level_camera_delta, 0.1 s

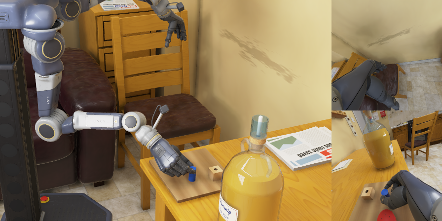R 101 891 1297, 77 63 13, 16 0 -99, 9, tips 15 29 124, 15 64 126, 7 43 73, -10 40 66, -21 39 59. L 55 679 1899, 3 100 -5, -61 -2 -80, 96, tips 15 12 123, 21 -106 124, 4 -106 125, -13 -107 122, -28 -104 102. Base. Camera 950, 1 47 88, 100 -2 0

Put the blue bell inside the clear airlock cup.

R500498500500500500491t500508498i501492498m500500498r500500498l500500498 L500500500500500500500 B500500500
